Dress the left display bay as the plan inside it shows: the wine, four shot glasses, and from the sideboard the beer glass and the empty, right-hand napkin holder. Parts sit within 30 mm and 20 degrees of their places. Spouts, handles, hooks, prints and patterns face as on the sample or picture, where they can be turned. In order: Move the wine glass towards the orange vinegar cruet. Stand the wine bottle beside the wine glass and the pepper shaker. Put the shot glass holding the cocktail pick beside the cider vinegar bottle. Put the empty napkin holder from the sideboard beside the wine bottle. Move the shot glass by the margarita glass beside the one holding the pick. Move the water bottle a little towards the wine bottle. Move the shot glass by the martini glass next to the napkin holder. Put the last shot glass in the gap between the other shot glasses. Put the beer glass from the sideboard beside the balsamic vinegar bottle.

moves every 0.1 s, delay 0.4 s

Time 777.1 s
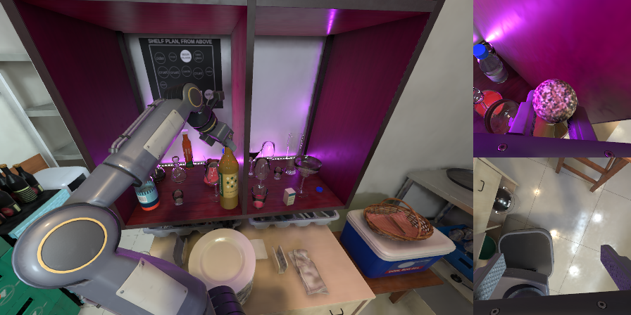C530 R612587222515598509553500415110e548546165 L495565384545576547572500430030e444553290 E558530

L500497499
hold
hold
L500497498
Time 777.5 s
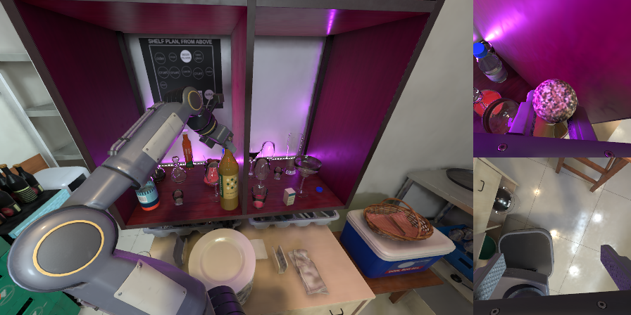C530 R612587223515598509553500415110e548546165 L495566384545576547572500430030e443553289 E558530

hold
hold
L500499499500500500515
hold
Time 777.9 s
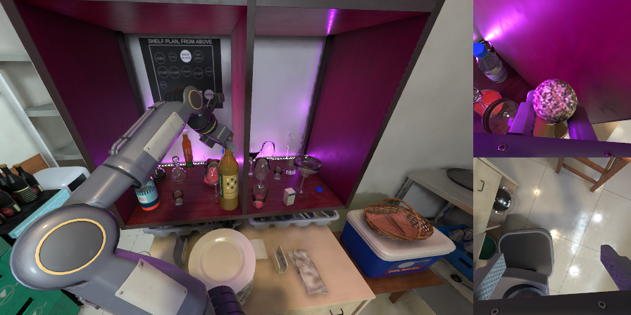C530 R612587222515598509553500415110e548546165 L495566384545576547572500430030e444553289 E558530

hold
hold
hold
hold
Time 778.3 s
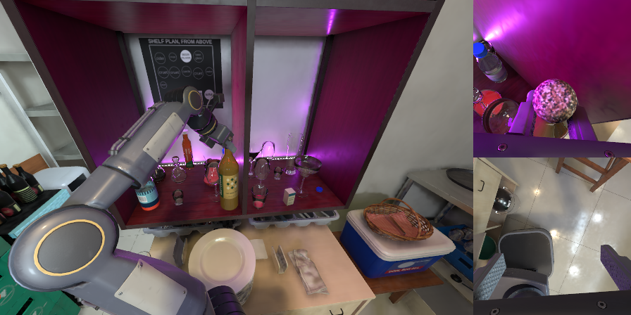C530 R612587222515598509553500415110e548546165 L495566384545576547572500430030e444553289 E558530

hold
hold
hold
hold
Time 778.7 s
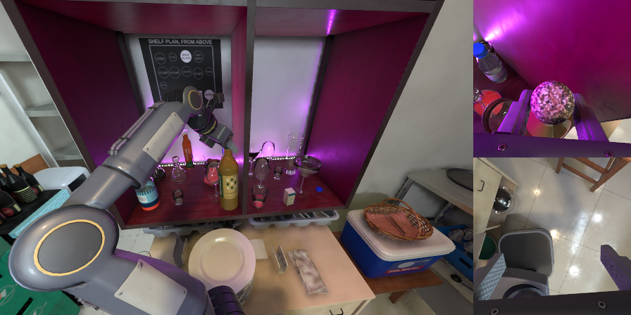C530 R612587222515598509553500415110e548546165 L495566384545576547572500430045e444553289 E558530

L500500500
hold
hold
hold
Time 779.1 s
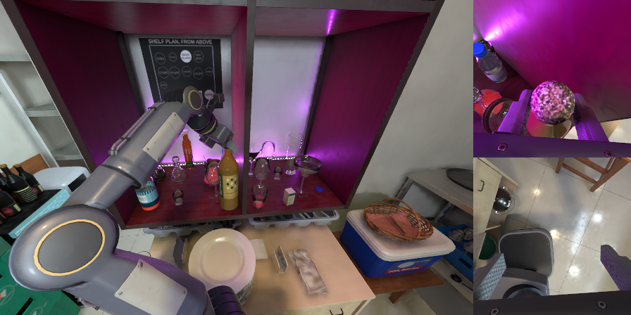C530 R612587222515598509553500415110e548546165 L495566384545576547572500430045e444553289 E558530

L495501495
L490502490
L485503487
L483504486
L479505485
L474507486499500500500
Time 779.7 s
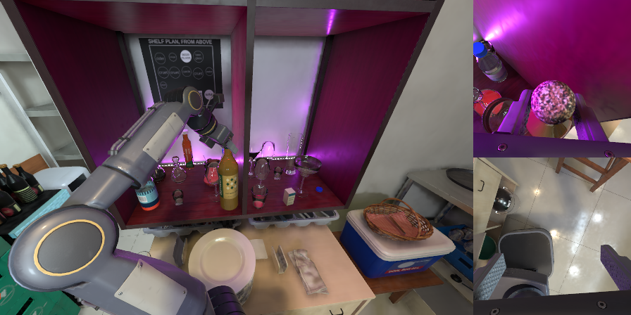C530 R612587222515598509553500415110e548546165 L494567383545576547572500430045e442554288 E558530

L469509493498499500500
L469511504498498501500
L470512520497497501500
L470513533497496502500
